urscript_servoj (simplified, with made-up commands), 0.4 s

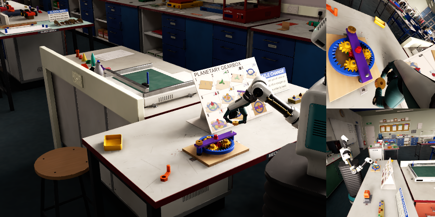R joints 14 35 117 42 -89 -1, 469 -323 93, -2 -1 -100, 95 32 -2, 15, tips 17 25 107, 18 66 108, 6 45 63, -10 43 56, -22 41 51. Torso joints 419. Base. Camera -259 1246 885, 55 -75 -38, -81 -58 -3
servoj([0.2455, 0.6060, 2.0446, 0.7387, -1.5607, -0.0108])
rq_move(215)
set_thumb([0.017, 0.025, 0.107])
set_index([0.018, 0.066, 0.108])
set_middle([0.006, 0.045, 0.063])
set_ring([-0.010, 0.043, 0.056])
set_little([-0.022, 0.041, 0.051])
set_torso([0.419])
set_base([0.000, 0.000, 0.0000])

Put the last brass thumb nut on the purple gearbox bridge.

servoj([0.2733, 0.4844, 2.0694, 0.7075, -1.6248, -0.1072])
rq_move(254)
set_thumb([0.017, 0.033, 0.104])
set_index([0.020, 0.055, 0.103])
set_ring([-0.011, 0.042, 0.056])
set_little([-0.021, 0.041, 0.052])
set_base([0.000, 0.000, -0.0004])
